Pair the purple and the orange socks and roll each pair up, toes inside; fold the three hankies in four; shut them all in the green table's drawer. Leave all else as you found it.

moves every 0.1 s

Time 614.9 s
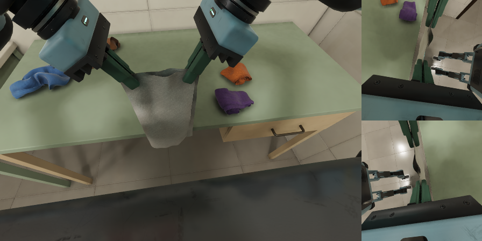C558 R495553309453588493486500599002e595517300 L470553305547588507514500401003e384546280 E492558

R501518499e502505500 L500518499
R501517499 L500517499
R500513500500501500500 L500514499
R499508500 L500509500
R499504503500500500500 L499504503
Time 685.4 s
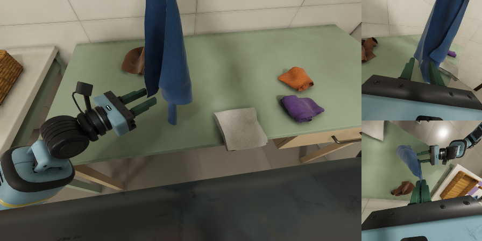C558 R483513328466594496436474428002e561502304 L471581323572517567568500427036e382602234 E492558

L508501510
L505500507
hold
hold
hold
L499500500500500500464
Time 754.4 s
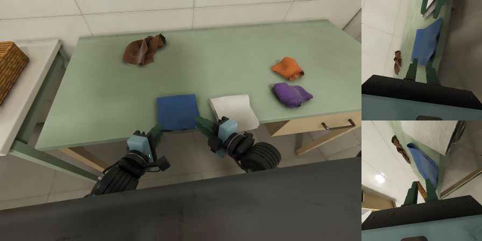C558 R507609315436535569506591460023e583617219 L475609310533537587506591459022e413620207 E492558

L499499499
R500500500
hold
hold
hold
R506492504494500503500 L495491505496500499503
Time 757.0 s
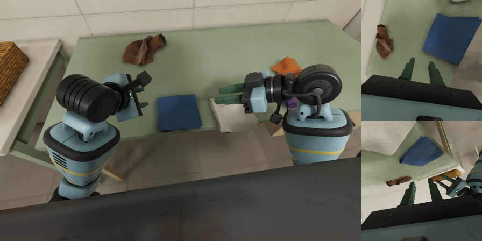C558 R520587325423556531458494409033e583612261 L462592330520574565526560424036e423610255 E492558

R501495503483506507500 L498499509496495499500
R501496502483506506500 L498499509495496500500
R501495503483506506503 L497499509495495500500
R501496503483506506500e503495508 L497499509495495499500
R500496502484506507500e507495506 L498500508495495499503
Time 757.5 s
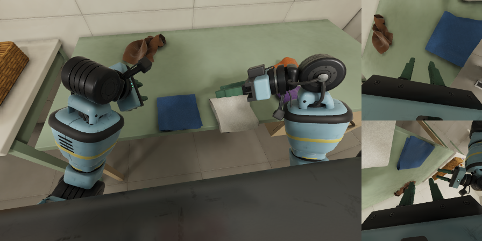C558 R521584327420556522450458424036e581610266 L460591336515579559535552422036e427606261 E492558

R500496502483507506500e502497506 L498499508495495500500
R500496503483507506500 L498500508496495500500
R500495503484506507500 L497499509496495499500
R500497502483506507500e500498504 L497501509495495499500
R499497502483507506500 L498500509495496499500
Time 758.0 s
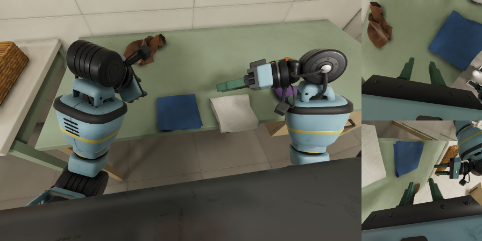C558 R521582328416552516448432449036e581608268 L459591340511584553543544421039e430602266 E492558

R499497503483507506500 L498500509495496499500
R499497503483506505500e502496505 L498500509496495499500
R499498502483506503500e512491506 L498501509496494499500
R499498502482506501500 L498501509496494498500
R499498502482506502500 L499501509496495498500
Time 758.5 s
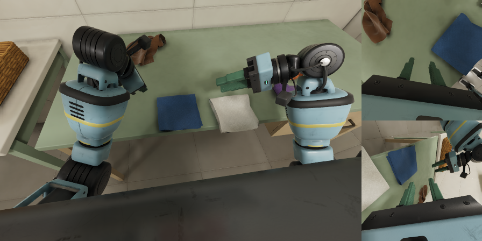C558 R521580329414551510448417480036e583606271 L458591345508588547551536422039e432598271 E492558

R499498503482506502500 L498501509496495498500
R499498503482506502500 L498501510496494498500
R499498502483506502500e502495506 L499501509497494497500
R499498502483506502500e511492505 L500502509497495497500
R499498502482506501500 L499502509496495498500
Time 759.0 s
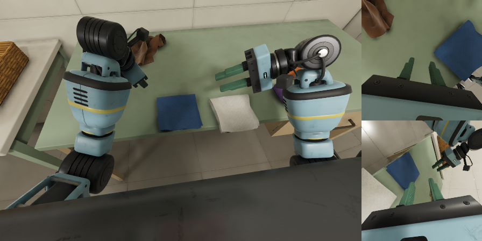C558 R520579331413550504451414515036e585603275 L457592350508591541560528425039e435594274 E492558

R499498503482506502500 L499502510496494498500
R498498503482506502500 L499502510496494498500
R499498502483506502503 L499502509496495498500
R499498502483506502500 L500502509496495498500
R499498502482506502500 L500502510497494498503
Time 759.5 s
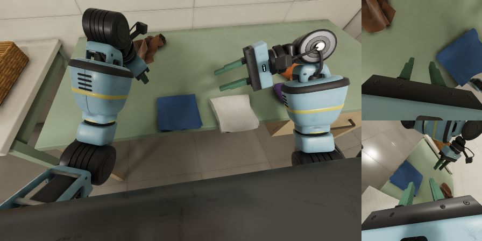C558 R520578332412548498457423548039e584601277 L457593355508594535569520430039e437589278 E492558

R499498503482506502500 L500503510496494498500
R499498503483506502500 L500503509496495498500
R499498502482506502500 L500503509496495498500
R499499502482506501500 L500503509497495498500
R498498503483506501500 L500503509496494497500
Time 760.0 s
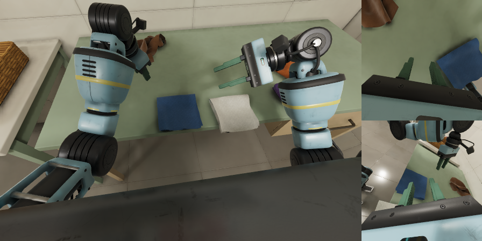C558 R519577333410544493467443575039e584600279 L457595360508595529576513436042e439584282 E492558

R498498503483506502500e494500502 L500503510496494497500
R498498503482506502500 L501504510496495498500
R498499502482506502500 L501504509497495498500
R499499503483506502500 L501504509497494498500
R499499502483506502500 L500504509496494498500
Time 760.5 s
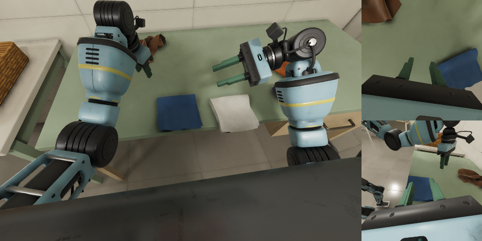C558 R518577335408538491478470593039e582601280 L457597366509597523583505444042e440578285 E492558

R498498503482506502500 L500504510496495498500
R498499503483506502500 L501504509496495498500
R499499502490503501500 L501502505
L500501501
R500500500500500500500
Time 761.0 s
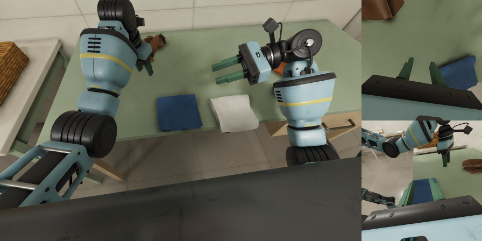C558 R517576336407534489486491599039e581600280 L457598369511598518587500450042e441572288 E492558

hold
B501500500
B508500500
B521500500
B536500500
B549500500
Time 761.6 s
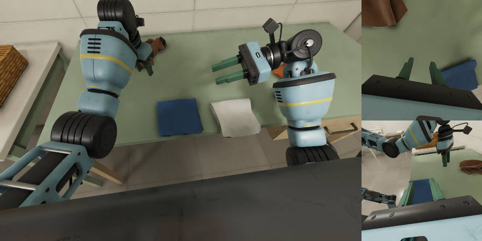C558 R517576336406534490486491599039e581601281 L457598369510598519587500450042e441573289 E492558

B557500500
B560500500
B557500500
B550500500
B539500500
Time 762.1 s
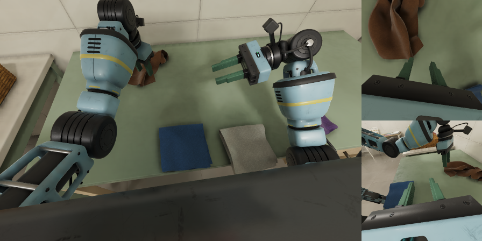C558 R517576336407534490486491599039e581600279 L457599369511598518587500450042e441573287 E492558

B526500500
B512500500
hold
hold
hold
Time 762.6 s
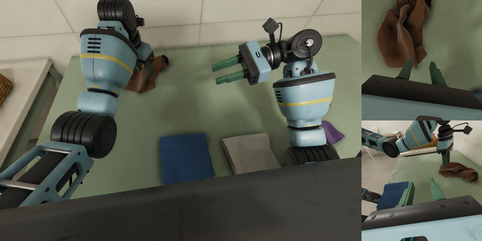C558 R517576336407534490486491599039e581601280 L457598369511598518587500450042e441573288 E492558

hold
hold
hold
hold
L504509501499500501500
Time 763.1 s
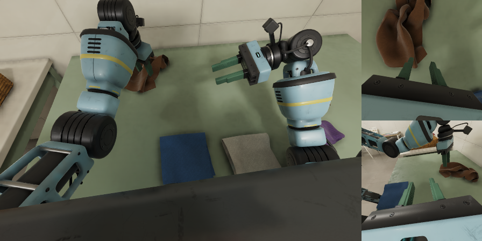C558 R517576336406534490486491599039e581601280 L457598369511598518587500450042e441573288 E492558

L507518502498500501497
L509522502498500501500
L507520502498500501500
L505518501498500501500
L503516501498500501500
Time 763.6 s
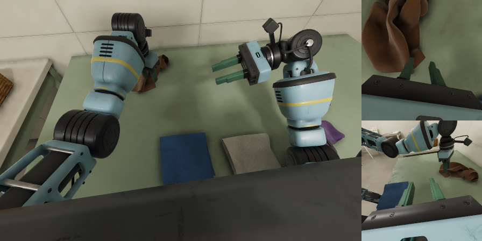C558 R517576336407534490486491599039e581601280 L461608370508599515587500450039e443572288 E492558

L502515501
L500513501
L499512500499500501500
L499511501
L499510501
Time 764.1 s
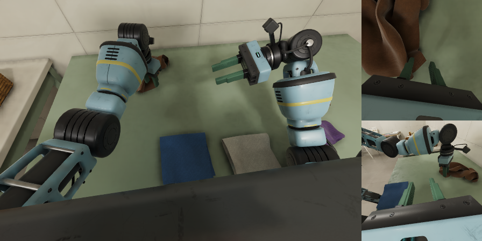C558 R517576336407534490486491599039e581601280 L461615370507599512587500450039e444571288 E492558

L498509501
hold
hold
L500500500
hold
hold
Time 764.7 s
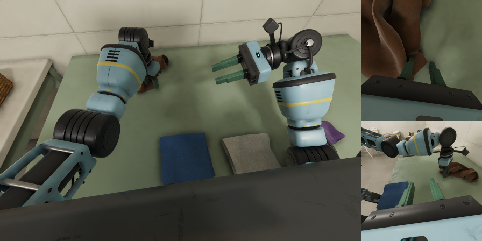C558 R517576336406534490486491599039e581601280 L460618370507599512587500450039e443571288 E492558

L500501500
L500502500
L500503501
L500503501
L501502500
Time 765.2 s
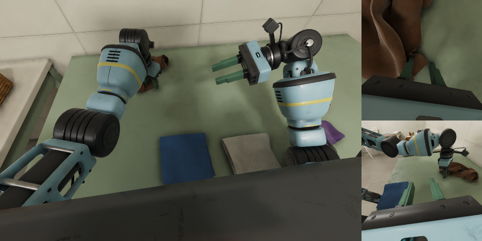C558 R517576336406534490486491599039e581601280 L460619371507599512587500450039e443571288 E492558

L501502500
L500502500
L500503500500500500494
hold
L500503500499500500495
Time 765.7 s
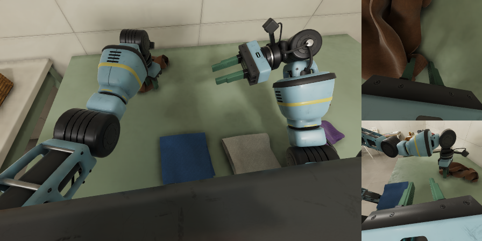C558 R517576336406534490486491599039e581601280 L460619371507599513587501450033e443571288 E492558

hold
L501503500499500500495
hold
L501503500500500499495
hold
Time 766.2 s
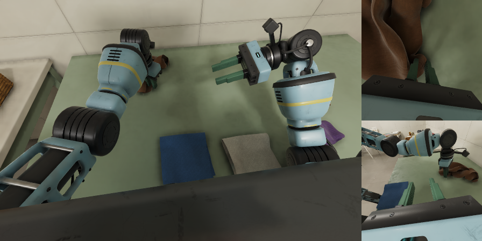C558 R517576336406534490486491599039e581601280 L460619371507599512587500450018e444570289 E492558

L500503499
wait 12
L500504499
hold
hold
L500503499
hold
hold
hold
L500504500
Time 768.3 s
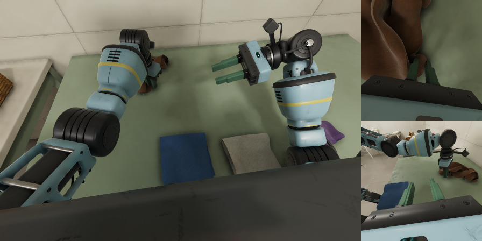C558 R517576336406534490486491599039e581601280 L460619371507599513587500450018e443571288 E492558

hold
L500503499
hold
hold
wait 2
L500504500
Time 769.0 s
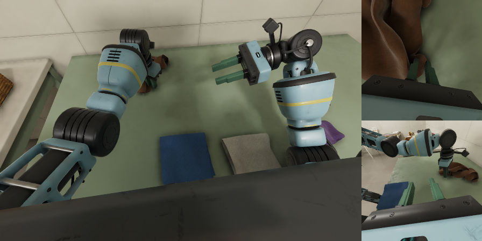C558 R517576336406534490486491599039e581601280 L460619371507599512587500450018e443571288 E492558

hold
hold
L500503499
hold
hold
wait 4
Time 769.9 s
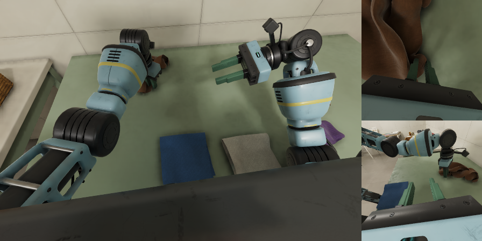C558 R517576336406534490486491599039e581601280 L460619371507599512587500450018e443571288 E492558

L500504500
hold
hold
L500503499
hold
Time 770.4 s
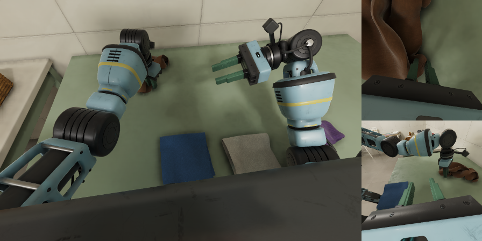C558 R517576336406534490486491599039e581601280 L460619371507599512587500450018e443570288 E492558

hold
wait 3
L500504500
hold
L500503499500500500494
hold
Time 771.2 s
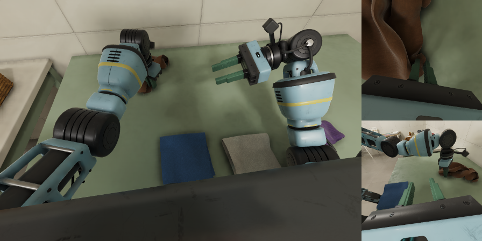C558 R517576336406534490486491599039e581601280 L460619371507599513587500450012e443571288 E492558

hold
hold
L500504500499500500494
L500503500499500500494
hold
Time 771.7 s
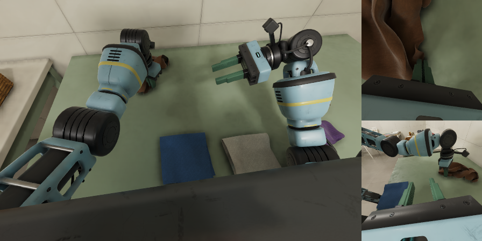C558 R517576336406534490486491599039e581601280 L460619371507599512587500450004e443570289 E492558

L500503500500500500495
hold
hold
hold
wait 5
L498490500501501501500
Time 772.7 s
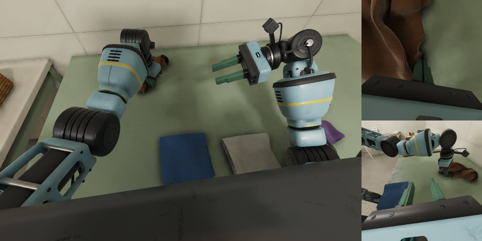C558 R517576336406534490486491599039e581601280 L460619371507599512586501450002e444570289 E492558

L496480501503502502500
L496473501505502502500
L496473500504502502500
L495471501504502503500
L495471502504503503500
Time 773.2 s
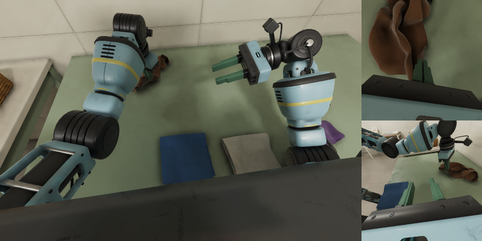C558 R517576336406534490486491599039e581601280 L459608371504598518585507447002e442572288 E492558

L495472501504503503500
L495471500504503502500
L495470499503504501500
L496470497502507499500
L496469496502508499500
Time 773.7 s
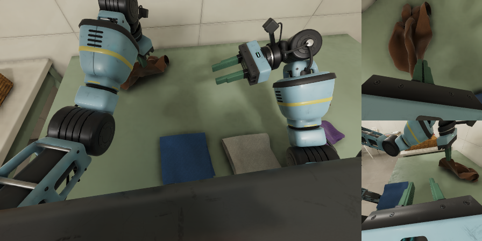C558 R517576336406534490486491599039e581601280 L456592371502597525580513442002e440570289 E492558

L496469494502508499500
L496469492502508498500
L496469491501508498500
L496469491502508499500e484490505
L497473491502507499500e467487505
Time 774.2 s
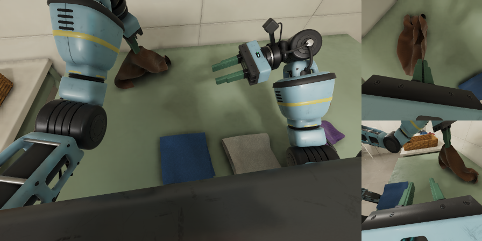C558 R517576336406534490486491599039e581601280 L454573367510596528570513430002e436566291 E492558

L496474490501507498500e459483505
L496473488500507498500e462479504
L497472487501508498500e469479503
L498470488501508498500e474479501
L498471488501508498500e478478501
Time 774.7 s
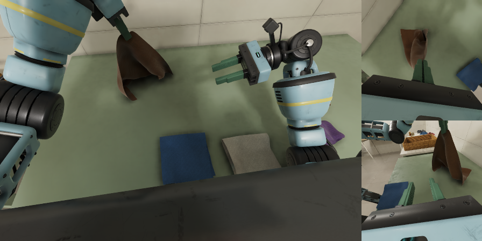C558 R517576336406534490486491599039e581601280 L452558361516595528560514421002e417556292 E492558

L498472488500508497500e480477500
L499472487499509497500e482476499
L499472486499509498500e484477498
L500472485499508498500e485478497
L500472484499508498500e486477497
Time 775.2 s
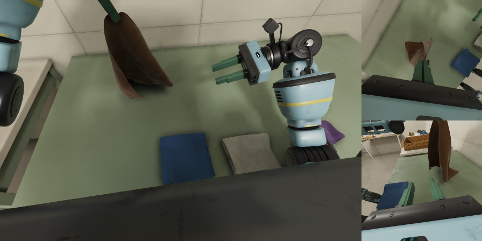C558 R517576336406534490486491599039e581601280 L451543354524594525548511413002e408544292 E492558

L500474484499508498500e485478495
L500474483499508498500e487478495
L500475483499508497500e486477494
L501476483499508497500e488478494
L501478484499508498500e492481495
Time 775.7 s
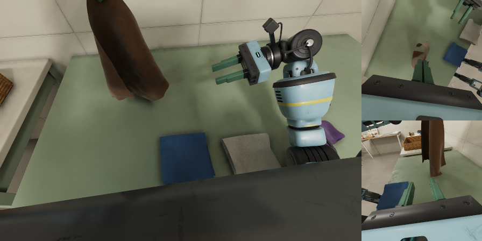C558 R517576336406534490486491599039e581601280 L452530345531593520536508407002e401531289 E492558

L501479485499508498500e492482494
L501480485499508498500e491482493
L502481484498507498500e493482494
Re501498499 L502482484497507498500e495483494
L502483485497507498500e495482493
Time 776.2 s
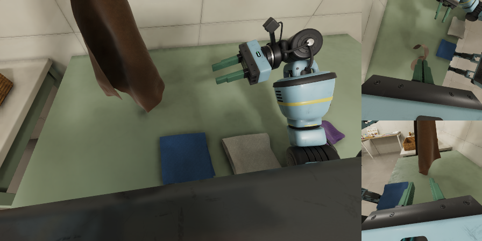C558 R517576336406534490486491599039e581600280 L452520337536592513524505403002e397521286 E492558

L502487485497506498500e494486493
L502486485497506497500e494486493
L502489488498505498500e497489495
hold
hold
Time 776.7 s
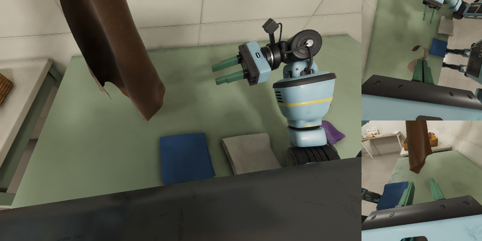C558 R517576336407534490486491599039e581601280 L453513330540591505514500401002e395515283 E492558

hold
hold
hold
L500500500
hold
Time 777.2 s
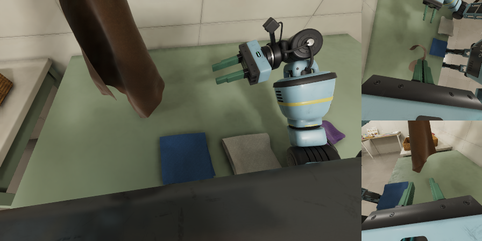C558 R517576336406534490486491599039e581600280 L453513330540591505514500401002e395515283 E492558

hold
hold
hold
hold
hold
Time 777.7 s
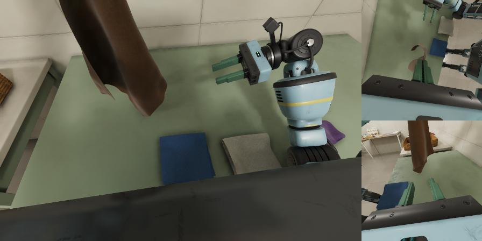C558 R517576336406534490486491599039e581600280 L453513330540591505514500401002e395515283 E492558

hold
hold
hold
hold
hold
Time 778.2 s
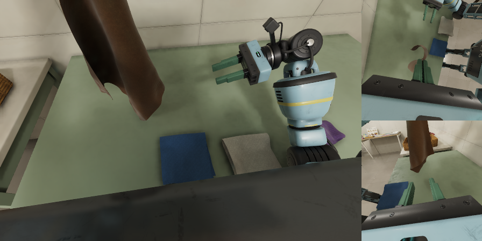C558 R517576336406534490486491599039e581600280 L453513330540591505514500401002e395515283 E492558

hold
hold
hold
hold
hold
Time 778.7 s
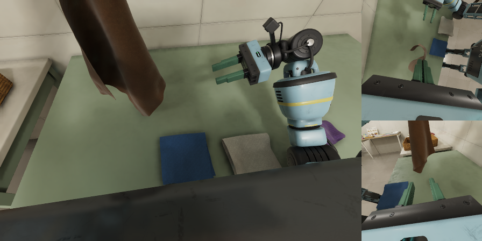C558 R517576336406534490486491599039e581600280 L453513330540591505514500401002e395515283 E492558

hold
hold
hold
hold
hold
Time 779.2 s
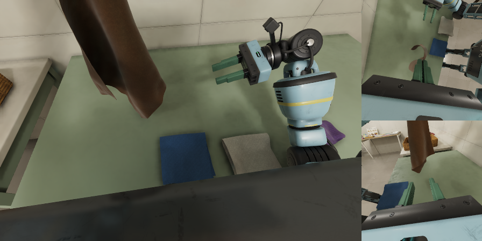C558 R517576336406534490486491599039e581600280 L453513330540591505514500401002e395515283 E492558

hold
hold
hold
hold
hold
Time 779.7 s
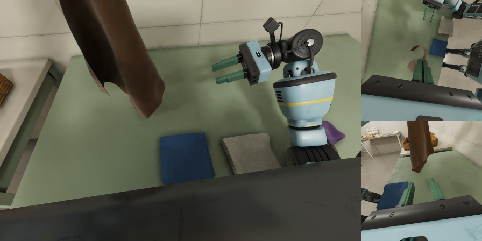C558 R517576336406534490486491599039e581600280 L453513330540591505514500401002e395515283 E492558

hold
hold
hold
hold
hold
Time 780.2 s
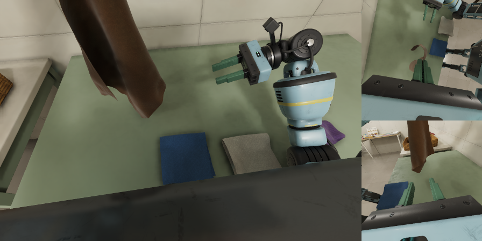C558 R517576336406534490486491599039e581600280 L453513330540591505514500401002e395515283 E492558

hold
hold
hold
hold
hold
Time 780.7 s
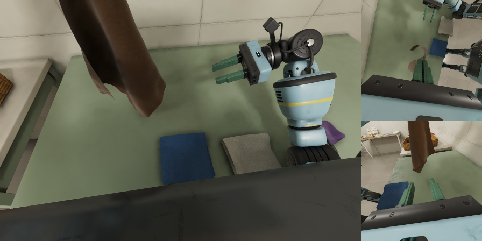C558 R517576336406534490486491599039e581600280 L453513330540591505514500401002e395515283 E492558

hold
B499501500
B496504500
B490510500
B484516500
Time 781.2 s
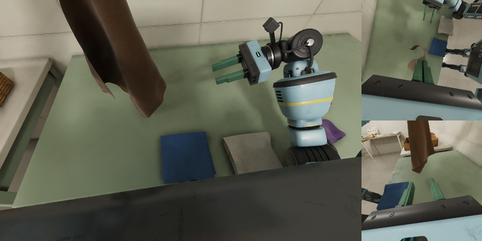C558 R517576336406534490486491599039e580600279 L453513330540591505514499401002e394515282 E492558

B479522500
B475526500
B471530500
B467533500
B466535500
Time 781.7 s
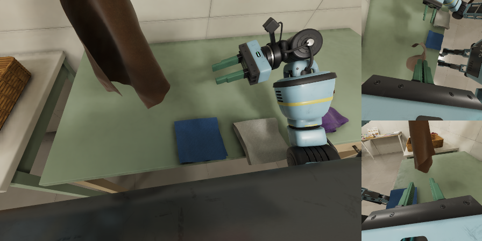C558 R517576336406534490486491599039e580600278 L453513330540591505514500401002e394515281 E492558

B465536501
B465535501
B465535500
B467533500
B471530500
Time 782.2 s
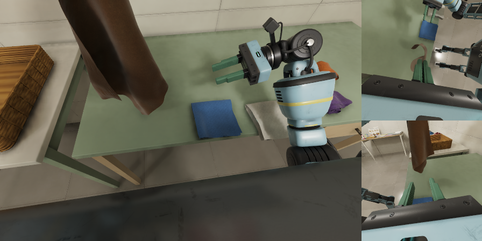C558 R517576336406534490486491599039e580600278 L453513330541591505514500401002e394515281 E492558

B475526500
B480521500
B485515500
B490510500
hold
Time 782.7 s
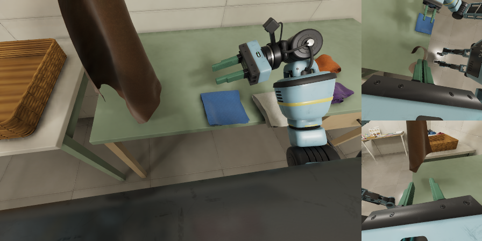C558 R517576336407534490486491599039e582600280 L453513330541591506514500401002e396515284 E492558

hold
hold
hold
hold
hold
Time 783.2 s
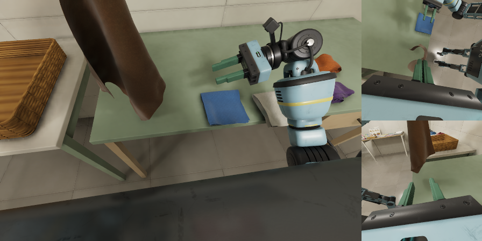C558 R517576336406534490486491599039e581600280 L453513330540591505514500401002e395515283 E492558

hold
hold
L500500500500501500500
L501500499502505500500e498497498
L501500498504509501500e495494495
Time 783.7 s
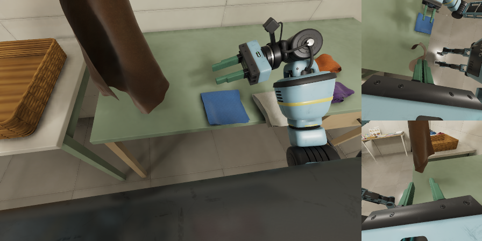C558 R517576336406534490486491599039e581600280 L454513330541591505511501401002e395514283 E492558

L501499498505511501500e495491494
L502499498505512501500e496492494
L502500498505512500500e496493495
L501499498506512500500e495491494
L501499498506512501500e495491493
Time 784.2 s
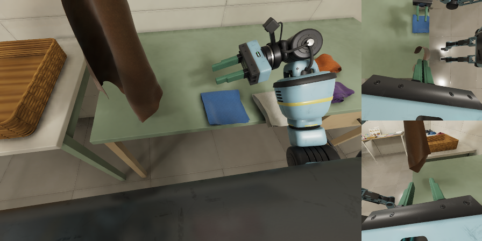C558 R517576336406534490486491599039e581600280 L454512329541591505490510401002e392510280 E492558

L502499498505511501500e497491494
L502500498505511501500
L502500498505512501500
L501500499505512501500
L501500498505512500500
